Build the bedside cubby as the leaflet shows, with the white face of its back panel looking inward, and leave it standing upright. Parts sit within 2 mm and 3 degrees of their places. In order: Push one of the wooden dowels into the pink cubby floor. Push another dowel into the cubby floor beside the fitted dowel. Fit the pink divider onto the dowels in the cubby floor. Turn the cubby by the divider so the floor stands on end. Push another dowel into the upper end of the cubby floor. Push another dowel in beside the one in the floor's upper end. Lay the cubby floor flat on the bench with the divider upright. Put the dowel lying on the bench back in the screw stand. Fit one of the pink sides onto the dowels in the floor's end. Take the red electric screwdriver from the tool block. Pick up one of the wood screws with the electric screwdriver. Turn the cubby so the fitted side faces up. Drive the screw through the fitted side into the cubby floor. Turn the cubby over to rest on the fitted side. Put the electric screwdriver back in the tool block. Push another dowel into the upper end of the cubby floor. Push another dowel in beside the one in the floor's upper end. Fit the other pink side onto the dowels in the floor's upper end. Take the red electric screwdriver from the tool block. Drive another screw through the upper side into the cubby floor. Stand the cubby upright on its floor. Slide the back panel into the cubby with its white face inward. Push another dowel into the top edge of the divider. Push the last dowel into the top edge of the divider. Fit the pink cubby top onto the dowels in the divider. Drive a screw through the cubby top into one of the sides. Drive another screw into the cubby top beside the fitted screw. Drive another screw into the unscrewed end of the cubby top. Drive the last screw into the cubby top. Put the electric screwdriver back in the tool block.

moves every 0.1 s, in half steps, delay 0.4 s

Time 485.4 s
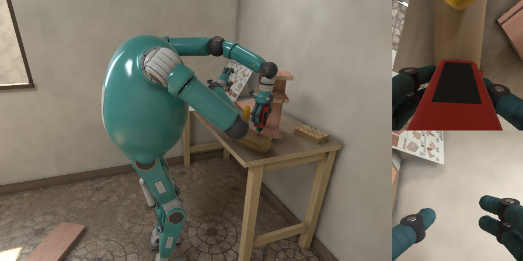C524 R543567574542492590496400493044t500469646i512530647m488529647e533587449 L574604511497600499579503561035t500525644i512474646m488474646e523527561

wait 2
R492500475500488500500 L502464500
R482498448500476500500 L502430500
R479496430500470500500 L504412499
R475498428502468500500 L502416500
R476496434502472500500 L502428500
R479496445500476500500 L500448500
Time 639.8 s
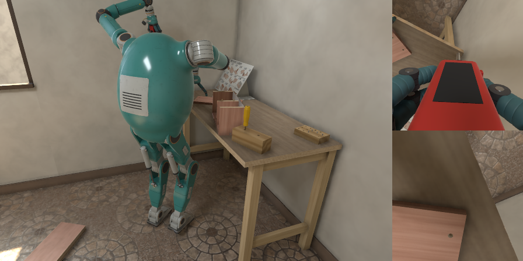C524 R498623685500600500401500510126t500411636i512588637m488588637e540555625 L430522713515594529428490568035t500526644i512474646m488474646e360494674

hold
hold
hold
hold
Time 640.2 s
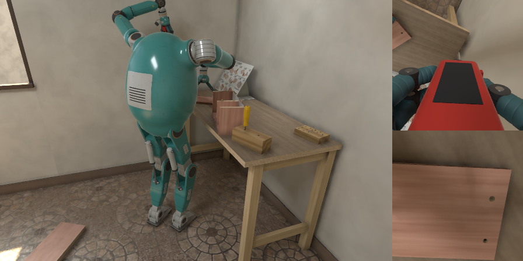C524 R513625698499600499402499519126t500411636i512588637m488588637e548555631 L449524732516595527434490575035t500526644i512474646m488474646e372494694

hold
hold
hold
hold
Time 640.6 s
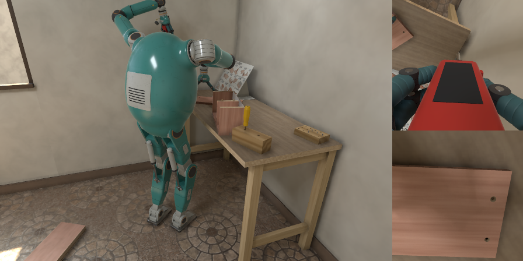C524 R512625696500600500402500519126t500411636i512588637m488588637e547555631 L448523730517595527434490574035t500526644i512474646m488474646e371494692

hold
R510502500500518500500
R522504499500536500500
R530506500500546500500
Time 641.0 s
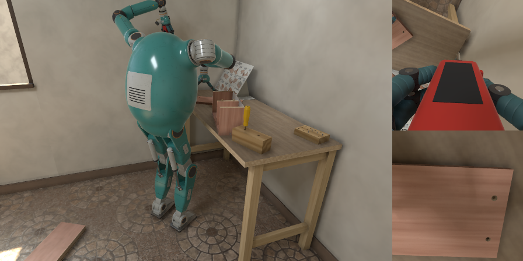C524 R512624696500600500402500519126t500411636i512588637m488588637e547555631 L447523730517595527434490574035t500526644i512474646m488474646e371494692

R533508501500552500500
R534508500500554500500
R534508500500556500500
R533506501500556500500
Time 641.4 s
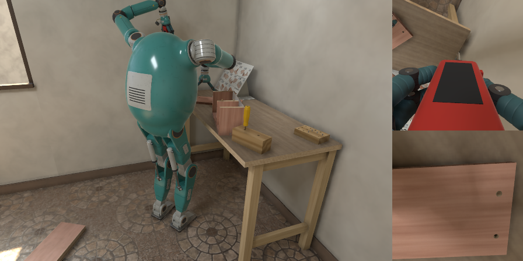C524 R516625697499600500409500540126t500411636i512588637m488588637e549556630 L448523730517595527434490574035t500526644i512474646m488474646e371494693

R533508501499554498500
R533508501500554497500
R533508501502556499500
R534508500500556500500e511500492
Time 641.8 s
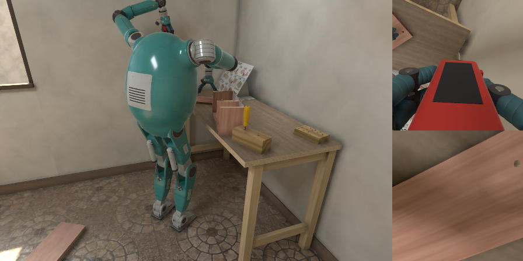C524 R523627697499600500433500575126t500411636i512588637m488588637e551558628 L448523730517595527434490574035t500526644i512474646m488474646e371494693

R534508500500554500500
R533506501502554499500
R532506499502554499500
R529506499500548500500
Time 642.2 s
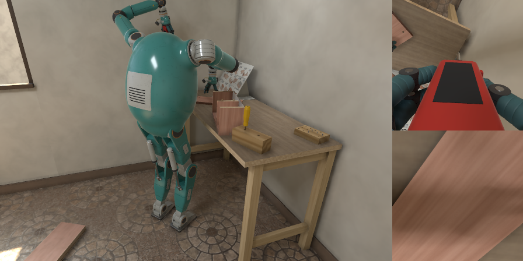C524 R531629697500600499470500595126t500411636i512588637m488588637e553559626 L448523730517595527434490574035t500526644i512474646m488474646e371494693

R524506499500540500500
R518504501500530500500
R513502501500522500500
R507502500500512500500
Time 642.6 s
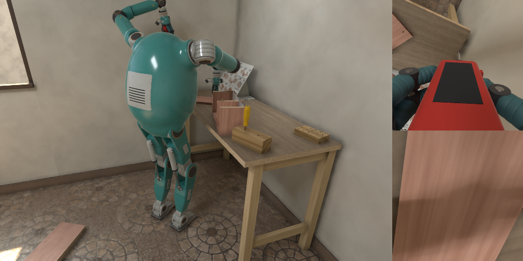C524 R538630697500600500509500600126t500411636i512588637m488588637e554560624 L448523730517595527434490574035t500526644i512474646m488474646e371494693

hold
hold
hold
hold
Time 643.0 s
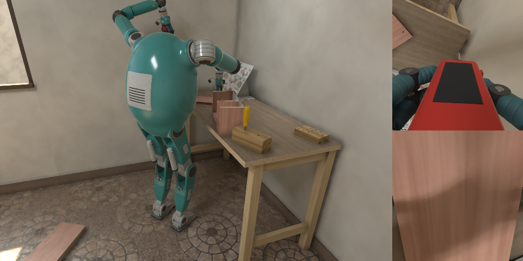C524 R541631697500600500527500596126t500411636i512588637m488588637e554561624 L448523730517595527434490574035t500526644i512474646m488474646e371494693

R499502498
R498506497
R498510497
R499510498
R500510500
R500510500
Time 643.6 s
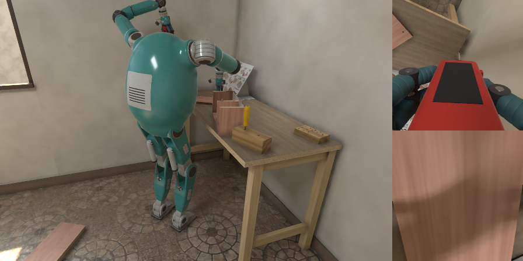C524 R541632697500600500527500596126t500411636i512588637m488588637e554561624 L448523730517595527434490574035t500526644i512474646m488474646e371494693

R500510500
R500510500
R500510500
R500510500
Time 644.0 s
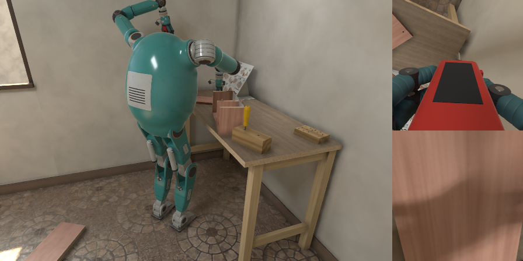C524 R541634696500600500526500596126t500411636i512588637m488588637e554563624 L448523730517595527434490574035t500526644i512474646m488474646e371494693

R500510500
R500510500
R500510500
R500510500
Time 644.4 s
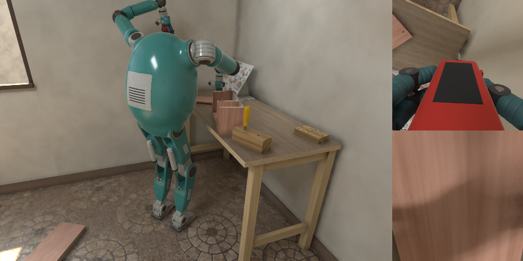C524 R541636696500600500527500596126t500411636i512588637m488588637e553564624 L448523730517595527434490574035t500526644i512474646m488474646e371494693

R500508500
R500504500
hold
hold
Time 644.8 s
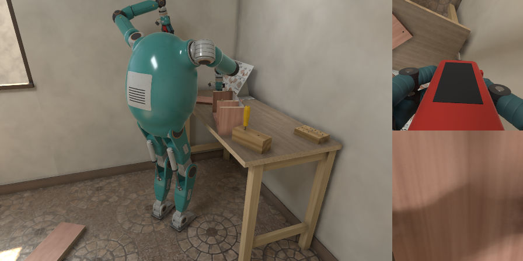C524 R541638696500600500527500596126t500411636i512588637m488588637e552565624 L448523730517595527434490574035t500526644i512474646m488474646e371494693

Rt500508505i500493505m500493505
Rt500512507i500489507m500489507 Lt500455473i500538483m500538483
Rt500511507i500489507m500489507
R500500500t500509505i500489506m500489506
R500502500t500501500i500499500m500499500
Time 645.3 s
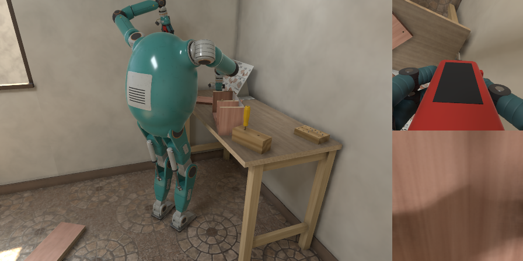C524 R541639696500600500526500596126t500412637i512587638m488587638e552565624 L448523730517595527434490574035t500526644i512474646m488474646e371494693

R500506500t500507503i500495502m500495502
Rt500513505i500491503m500491503
R499504498
Rt500515506i500489504m500489504
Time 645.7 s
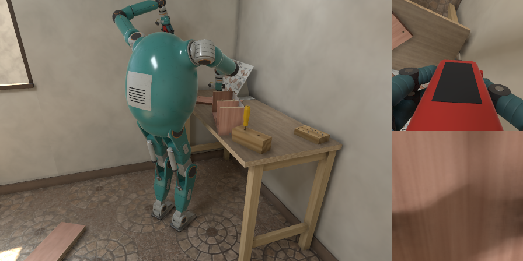C524 R541639697500600500527500596126t500418641i512581643m488581643e552565624 L448523730517595527434490574035t500526644i512474646m488474646e371494693

Ri500489505
R500506500
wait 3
R492506496
R474506492
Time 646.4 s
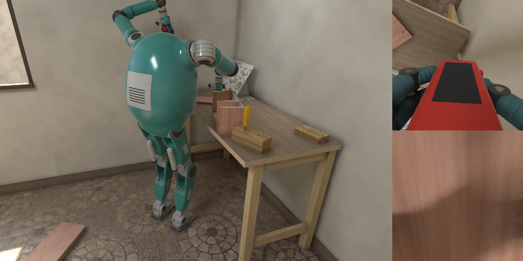C524 R541639697500600500526500596126t500419641i512581642m488580642e551565624 L448523730517595527434490574035t500526644i512474646m488474646e371494693

R459506488500500500500
R451506487 L499496498
R448506486
R446506487
R448506486
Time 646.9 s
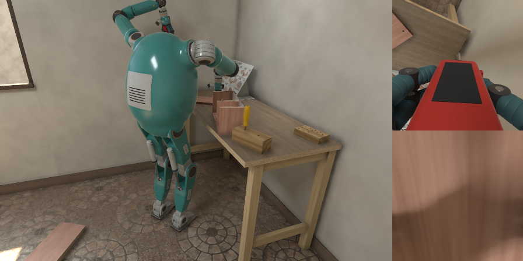C524 R536639695500600500527500596126t500419642i512582642m488581642e552566623 L448523730517595527434490574035t500526644i512474646m488474646e371494693

R449506485
R451506487
R448506486
R448506486
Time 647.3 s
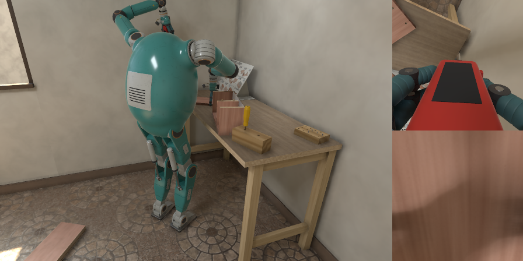C524 R527639693500600500527499596126t500419642i512582642m488581642e551568623 L448523730517595527434490574035t500526644i512474646m488474646e371494693

R452506488i500487505m500487505
R463506490
R478506494
hold
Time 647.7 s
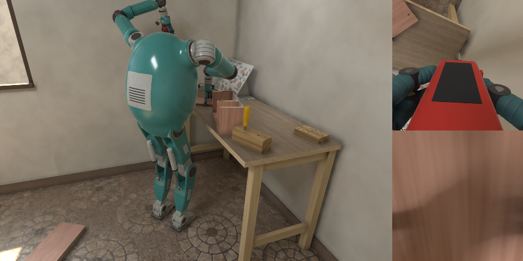C524 R518639691500600501527499596126t500420642i512582642m488582642e549570623 L448523730517595527434490574035t500526644i512474646m488474646e371494693

hold
hold
R496506498499494498500
R496506498499484498500
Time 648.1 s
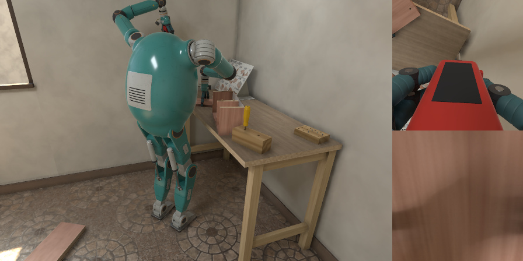C524 R514639690500600501527499596126t500419642i512582642m488581642e548570624 L448523730517595527434490574035t500526644i512474646m488474646e371494693

R493506498498474501500
R496506498498468501500
R498506497500466500500
R498506497499466498500
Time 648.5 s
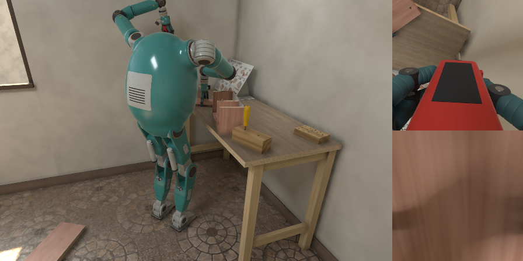C524 R513639690500600501520499598126t500419642i512582641m488581642e548570624 L448523730517595527434490574035t500526644i512474646m488474646e371494693

R498506497499466498500t500514506i500483507m500489505
R496504498500464500500
R496506498498462501500
R496506498497462500500m500491504
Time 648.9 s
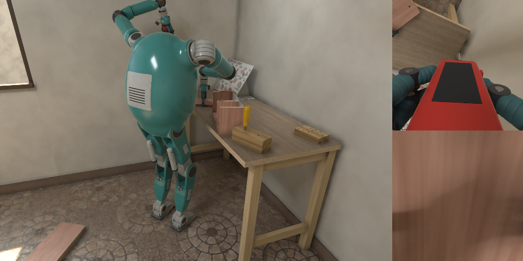C524 R512639689500600500503500600126t500418641i512585640m488580642e548570624 L448523730517595527434490574035t500526644i512474646m488474646e371494693

R496506498499462498500
R496506498500462500500
R495506496497462500500
R495506496497462500500i500481508m500491504
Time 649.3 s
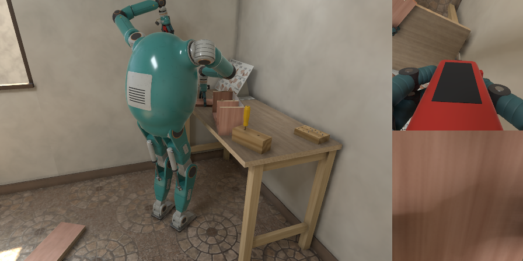C524 R511639690500600500482500598126t500417640i512585640m488580642e548569625 L448523730517595527434490574035t500526644i512474646m488474646e371494693

R495506496500462500500
R495506496499462498500
R495506496497462500500
R496506498497464500500
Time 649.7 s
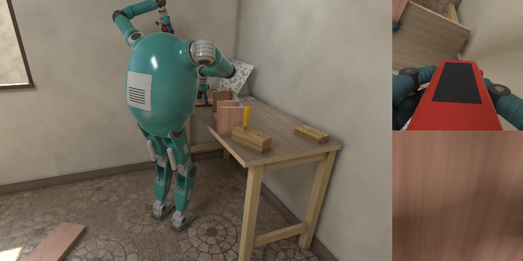C524 R510639689500600500461500592126t500416640i512586640m488581642e548568625 L448523730517595527434490574035t500526644i512474646m488474646e371494693

R495506496499464498500i500480509m500492504
R495506496499462498500
R495506496497462500500
R495506496497462500500i500478509
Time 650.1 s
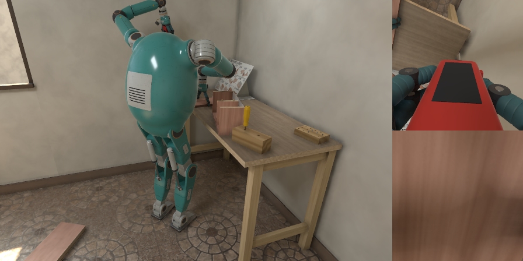C524 R510639689500600500442500582126t500416640i512586640m488581642e548567626 L448523730517595527434490574035t500526644i512474646m488474646e371494693

R495506496499462498500
R495506496499462498500
R496506495499462498500i500477509m500492503
R496506495499462498500
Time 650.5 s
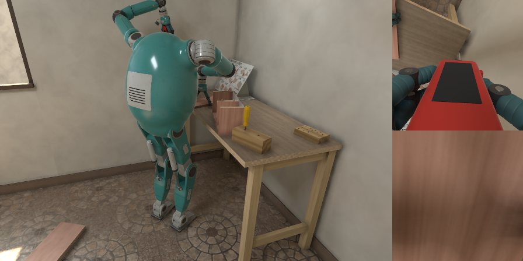C524 R509639689500600500426500567126t500416640i512586640m488582642e547566626 L448523730517595527434490574035t500526644i512474646m488474646e371494693

R495506496499462498500
R495506496499462498500m500494503
R495506496499462498500
R495506496499462498500
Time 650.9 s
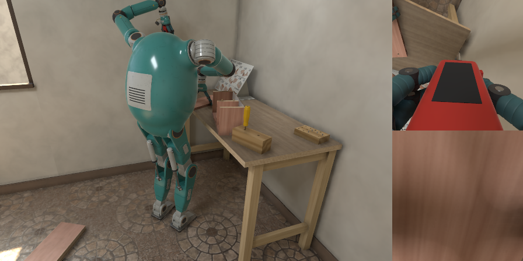C524 R508639689500600500413499550126t500416640i512586640m488581642e547566627 L448523730517595527434490574035t500526644i512474646m488474646e371494693

R496506495499462498500
R498506497499462498500
R498508497499462498500
R495506496499462498500
